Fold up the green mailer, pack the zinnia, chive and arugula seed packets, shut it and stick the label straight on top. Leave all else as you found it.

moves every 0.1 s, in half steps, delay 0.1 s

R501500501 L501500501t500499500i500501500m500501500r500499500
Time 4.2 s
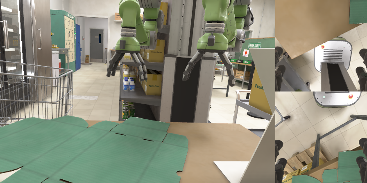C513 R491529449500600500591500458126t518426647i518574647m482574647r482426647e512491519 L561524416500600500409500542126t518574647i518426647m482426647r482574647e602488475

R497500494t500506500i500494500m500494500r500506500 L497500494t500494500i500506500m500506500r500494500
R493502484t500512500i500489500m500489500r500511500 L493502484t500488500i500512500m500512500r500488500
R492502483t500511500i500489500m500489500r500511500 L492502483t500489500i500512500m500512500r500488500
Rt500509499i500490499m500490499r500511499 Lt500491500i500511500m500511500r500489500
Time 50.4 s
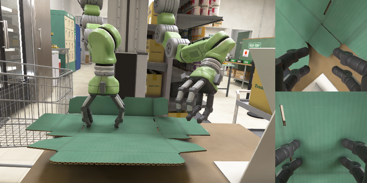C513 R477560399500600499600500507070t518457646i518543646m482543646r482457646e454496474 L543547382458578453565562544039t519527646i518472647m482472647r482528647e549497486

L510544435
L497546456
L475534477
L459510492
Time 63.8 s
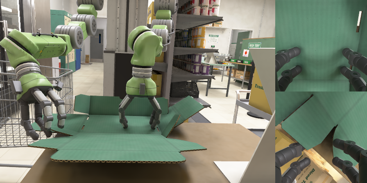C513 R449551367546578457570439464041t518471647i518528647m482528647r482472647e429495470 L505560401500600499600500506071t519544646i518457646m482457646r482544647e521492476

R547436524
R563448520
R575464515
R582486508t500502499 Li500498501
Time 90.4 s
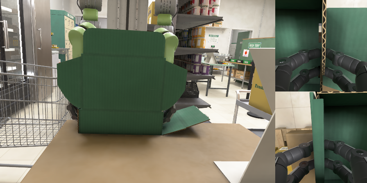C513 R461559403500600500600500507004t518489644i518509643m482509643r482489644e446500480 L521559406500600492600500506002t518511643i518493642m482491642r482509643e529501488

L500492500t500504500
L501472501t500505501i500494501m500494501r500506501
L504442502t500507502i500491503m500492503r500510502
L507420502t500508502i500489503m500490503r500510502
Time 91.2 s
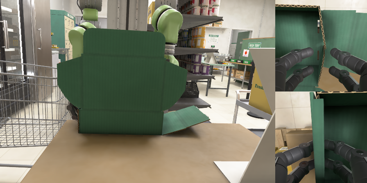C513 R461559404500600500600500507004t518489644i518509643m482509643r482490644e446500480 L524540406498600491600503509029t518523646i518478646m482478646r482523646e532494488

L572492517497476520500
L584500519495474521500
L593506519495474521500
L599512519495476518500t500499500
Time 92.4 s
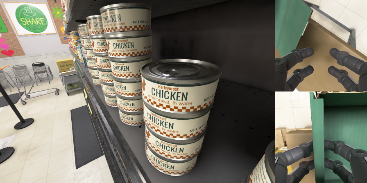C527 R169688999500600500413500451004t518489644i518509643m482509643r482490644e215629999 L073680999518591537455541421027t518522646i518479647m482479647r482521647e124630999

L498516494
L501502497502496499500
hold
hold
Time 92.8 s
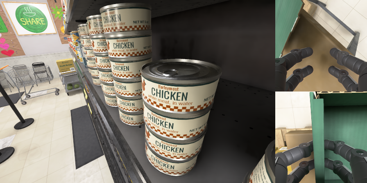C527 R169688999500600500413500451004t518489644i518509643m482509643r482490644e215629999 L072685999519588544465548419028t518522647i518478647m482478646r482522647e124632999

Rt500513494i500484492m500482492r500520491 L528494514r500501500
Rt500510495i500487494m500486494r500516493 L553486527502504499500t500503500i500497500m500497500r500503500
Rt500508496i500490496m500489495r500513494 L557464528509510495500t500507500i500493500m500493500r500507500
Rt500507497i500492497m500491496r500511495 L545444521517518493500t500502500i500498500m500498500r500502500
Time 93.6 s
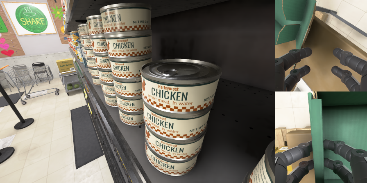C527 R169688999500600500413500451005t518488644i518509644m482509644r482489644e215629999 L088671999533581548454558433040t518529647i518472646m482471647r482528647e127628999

Rt500505498i500497499 L560464542500532500500i500486500
Rm500494498 L562472543500530500500i500491500
Rm500495498r500507497 L560480542500526500500
L551486536500522500500i500499500
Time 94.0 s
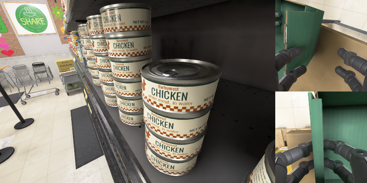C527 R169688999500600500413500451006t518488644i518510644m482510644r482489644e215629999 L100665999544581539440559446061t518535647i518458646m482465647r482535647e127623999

Rt500504498 L532494521502514499500i500501500
Li500502500
L502498499i500503500
Ri500497499r500506498 Li500503500
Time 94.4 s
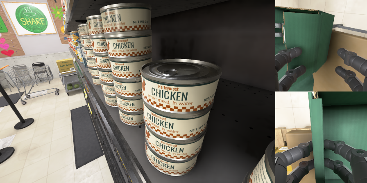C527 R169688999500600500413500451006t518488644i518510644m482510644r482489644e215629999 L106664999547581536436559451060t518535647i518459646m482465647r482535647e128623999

Li500503500
Li500503500
hold
L507500502i500502501
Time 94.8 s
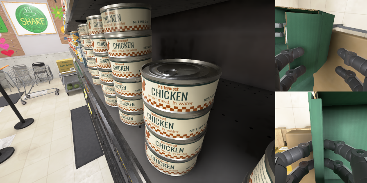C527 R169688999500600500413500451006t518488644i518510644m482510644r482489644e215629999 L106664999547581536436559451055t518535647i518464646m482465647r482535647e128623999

L526502510499506498500
L544504519501512497500
L551514528500516500500
L550526530497516505500i500499500
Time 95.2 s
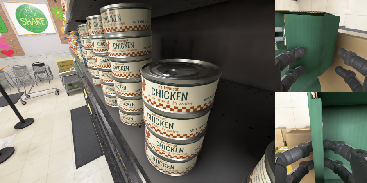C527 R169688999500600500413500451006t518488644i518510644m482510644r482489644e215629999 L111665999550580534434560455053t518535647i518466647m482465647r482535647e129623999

L545538528493512511500
L536546520489504518500t500499500i500499500
L527544512487500525500m500501500
L520540508484500530500t500497500i500502500m500503500r500498500
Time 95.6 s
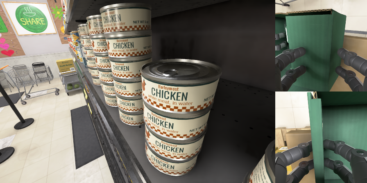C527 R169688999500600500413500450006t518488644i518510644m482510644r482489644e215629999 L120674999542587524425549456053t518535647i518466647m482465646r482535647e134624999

L514534506481500533500t500495499i500507499m500507499r500492499
L510530505481498533500t500491498i500514497m500513497r500486497
L507524502483498533500t500495499i500508499m500507499r500492499
L507522502483500531500r500494499
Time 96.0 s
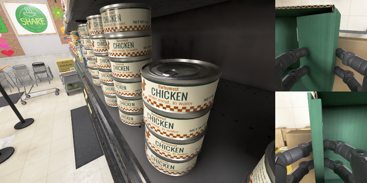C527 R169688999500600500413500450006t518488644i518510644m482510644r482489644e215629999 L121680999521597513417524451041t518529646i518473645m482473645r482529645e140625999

L504524501485500526500i500502500m500501501
L502524499486500521500
L499520496489500518500t500497499i500502500m500502500r500494499
L496516495490500516500t500492499i500508499m500508498r500489498
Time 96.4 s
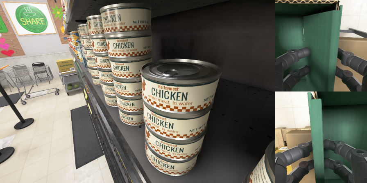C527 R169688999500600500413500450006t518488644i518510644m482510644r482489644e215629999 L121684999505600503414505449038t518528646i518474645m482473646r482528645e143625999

L496510495495500510500t500491499i500510499m500510498r500488498
L496504495t500492499i500512498m500511498r500488498
L496500495t500492498i500513497m500512497r500486497
L494500496t500491498i500513496m500511497r500485496
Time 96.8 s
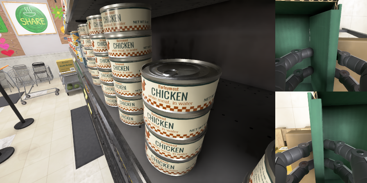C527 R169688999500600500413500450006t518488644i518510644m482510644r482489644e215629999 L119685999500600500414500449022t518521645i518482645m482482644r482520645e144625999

L496498495t500490498i500512496m500511497r500485496
L494496494t500490497i500514495m500512496r500484495
Li500515495m500513496r500484495
L494498496t500491496i500517493m500516494r500484494
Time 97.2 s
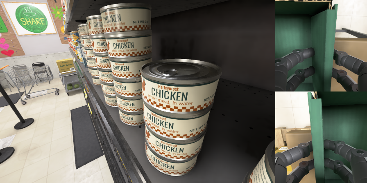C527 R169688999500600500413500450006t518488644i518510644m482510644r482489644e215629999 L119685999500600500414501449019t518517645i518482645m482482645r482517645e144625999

Lt500490496i500519492m500517493r500483493
Li500520492m500518493r500482493
Lt500489496i500521491m500519492r500481492
Lt500488495i500522490m500520491r500480491
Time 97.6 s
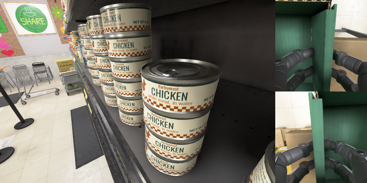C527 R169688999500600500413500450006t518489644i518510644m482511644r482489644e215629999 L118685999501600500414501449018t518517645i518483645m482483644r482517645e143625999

Lt500487495i500523490m500521491r500479491
L499502496i500521491
L499508498t500492497i500514494m500512496r500485494
L502510499t500497499i500505498m500503500r500491497
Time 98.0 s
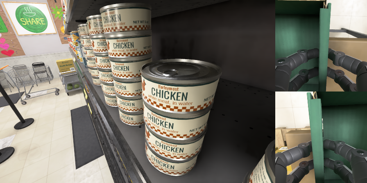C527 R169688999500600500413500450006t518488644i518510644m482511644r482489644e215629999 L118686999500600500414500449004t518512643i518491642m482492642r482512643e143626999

L502510499t500499499i500502499m500500501r500494498
L504514499t500501500i500501500m500499501r500496499
L504516499i500500501m500499500r500497499
L504514499i500499500m500498500
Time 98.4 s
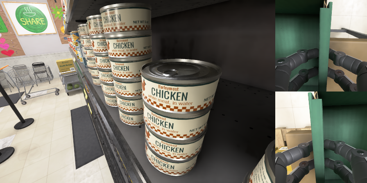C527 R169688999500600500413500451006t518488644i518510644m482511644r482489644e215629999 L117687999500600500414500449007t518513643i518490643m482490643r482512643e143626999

Lt500496500i500503500m500503500r500493499
Lt500497500m500504499r500494499
hold
hold
R501490497t500506498i500494498m500491497r500508497 L502488499t500496499i500505498m500506498r500491497
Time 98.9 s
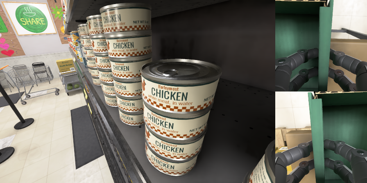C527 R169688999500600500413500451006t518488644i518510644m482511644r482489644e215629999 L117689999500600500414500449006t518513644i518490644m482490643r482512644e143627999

R501474497t500510496i500488495m500486494r500514494 L499474498t500491497i500512495m500512495r500485494
R499450498505500503500t500510495i500487494m500485493r500515493 L499450498505500503500t500490496i500513494m500514493r500484493
R499432498510500505500t500510495 L503432497510500505500i500513494
R503418495516500510500 L504418494515500508500m500514493
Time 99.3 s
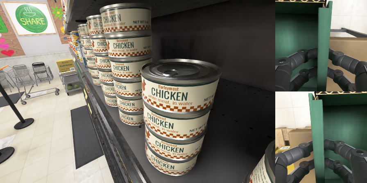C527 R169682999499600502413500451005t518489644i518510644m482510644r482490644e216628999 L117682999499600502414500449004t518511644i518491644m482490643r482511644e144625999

R502412493518500511500 L504412494518500511500
R500410494523500514500 L503410495523500514500
R501410496526500515500 L503412497526500515500m500514493
R501408496528500516500 L503410497528500516500
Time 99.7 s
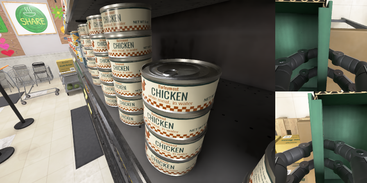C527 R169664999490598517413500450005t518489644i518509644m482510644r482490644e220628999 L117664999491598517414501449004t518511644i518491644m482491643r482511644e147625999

R501406496529500518500 L503406497529500518500
R503404495529500518500 L503404497529500518500
R503400495528500516500 L505402496528500516500
R503398495528500516500 L504400494528500516500
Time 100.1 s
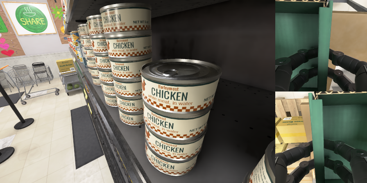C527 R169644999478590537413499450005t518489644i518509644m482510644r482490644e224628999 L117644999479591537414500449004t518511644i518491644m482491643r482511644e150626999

R501404496526500517500e504496492 L503406497526500515500e506502494
R501438496516500512500 L501438497516500512500
R499476498 Li500512495m500515493r500485494
hold
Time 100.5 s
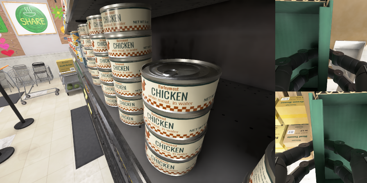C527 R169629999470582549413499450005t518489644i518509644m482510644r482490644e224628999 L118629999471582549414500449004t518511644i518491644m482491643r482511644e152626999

hold
hold
B499500497
B497499492
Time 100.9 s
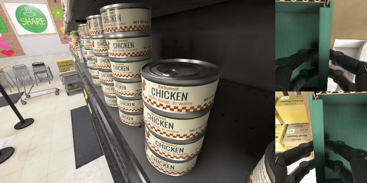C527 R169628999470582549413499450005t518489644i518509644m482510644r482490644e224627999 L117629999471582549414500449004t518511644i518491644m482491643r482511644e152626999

Lm500515492 B495498487
B493497481
B491497475
B489497470
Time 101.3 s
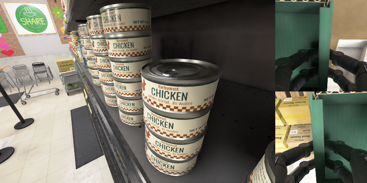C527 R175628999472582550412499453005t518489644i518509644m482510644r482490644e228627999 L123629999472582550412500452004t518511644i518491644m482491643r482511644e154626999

B488496465
B486495459
B484495454
B481495450
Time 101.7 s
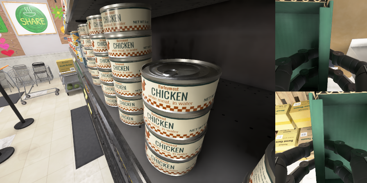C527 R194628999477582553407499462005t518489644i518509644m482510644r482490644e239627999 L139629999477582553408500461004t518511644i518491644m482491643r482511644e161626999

Lt500492496m500516491 B480494445
B478494440
B477493436
L501498497 B476493433
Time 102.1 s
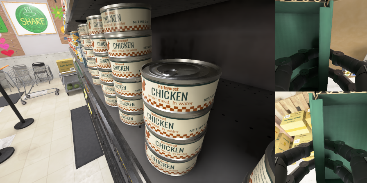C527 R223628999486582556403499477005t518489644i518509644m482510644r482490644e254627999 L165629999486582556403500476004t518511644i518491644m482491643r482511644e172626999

B475493429
B473493425
B471492422
B471492420
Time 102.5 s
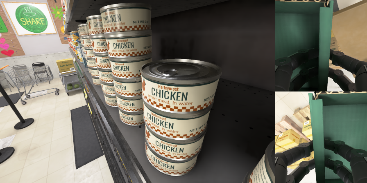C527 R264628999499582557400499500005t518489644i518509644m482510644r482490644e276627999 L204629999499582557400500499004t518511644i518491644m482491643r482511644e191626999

B470492418
B469492415
B468491413
Lt500492497i500511496m500516491 B468491412
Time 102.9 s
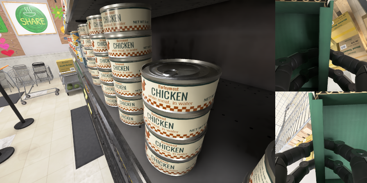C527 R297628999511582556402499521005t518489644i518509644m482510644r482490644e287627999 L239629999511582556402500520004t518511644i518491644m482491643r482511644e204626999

B468491411
B468492410
B468492410
B467492411
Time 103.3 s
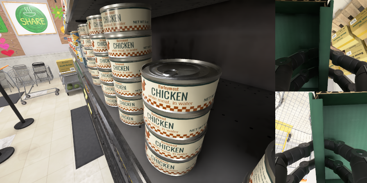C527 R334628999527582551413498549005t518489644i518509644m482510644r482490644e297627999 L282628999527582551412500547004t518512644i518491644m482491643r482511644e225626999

B467491411
B468491412
B469492412
B469492414
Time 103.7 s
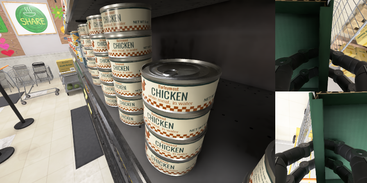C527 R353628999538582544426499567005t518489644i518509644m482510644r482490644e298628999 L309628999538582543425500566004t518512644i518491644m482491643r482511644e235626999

B469492416
B470492419
B471492421
Lm500517490 B473492424
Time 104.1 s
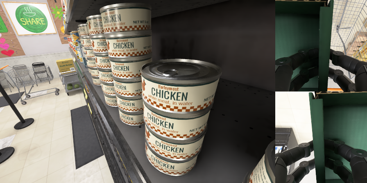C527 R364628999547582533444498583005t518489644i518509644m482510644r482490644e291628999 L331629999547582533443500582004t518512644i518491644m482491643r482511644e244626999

B474493427
B475493430
B476493434
B478493439
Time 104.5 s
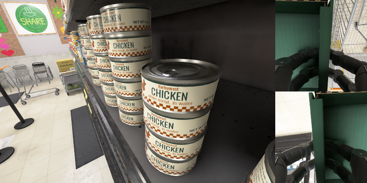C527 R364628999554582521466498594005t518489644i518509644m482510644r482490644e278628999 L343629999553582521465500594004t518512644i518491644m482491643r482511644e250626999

B480494443
B481494447
B482495452
B484495457
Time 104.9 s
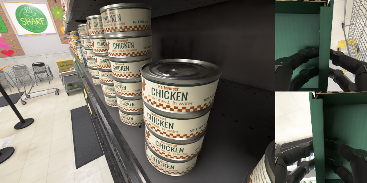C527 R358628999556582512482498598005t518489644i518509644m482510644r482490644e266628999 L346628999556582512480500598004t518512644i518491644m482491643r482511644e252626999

B487496462
B489496467
B490497472
B492498478
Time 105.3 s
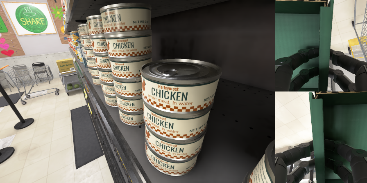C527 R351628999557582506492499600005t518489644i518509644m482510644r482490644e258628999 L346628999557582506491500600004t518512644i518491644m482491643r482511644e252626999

B494498484
B496499490
B498499495
hold
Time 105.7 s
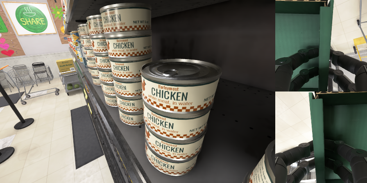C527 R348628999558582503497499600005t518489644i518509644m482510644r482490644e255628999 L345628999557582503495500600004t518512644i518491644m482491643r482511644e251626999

hold
hold
hold
hold
